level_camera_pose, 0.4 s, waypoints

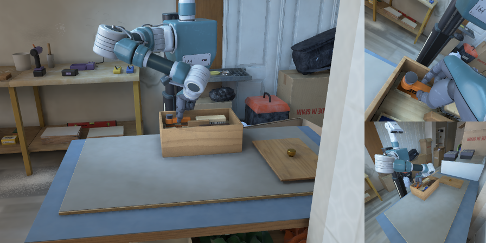R -22 452 1196, -21 97 8, -10 -11 99, 6, tips 16 31 125, 16 61 126, 7 44 64, -10 42 57, -22 41 52. Base. Camera 557, -1 36 93, 100 2 0
R495613549479597508490489599006t500500500i500500500m500500500r500500500l500500500 B500500500

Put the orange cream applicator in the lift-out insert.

R495615549479597509490489599000t501507498i501493498
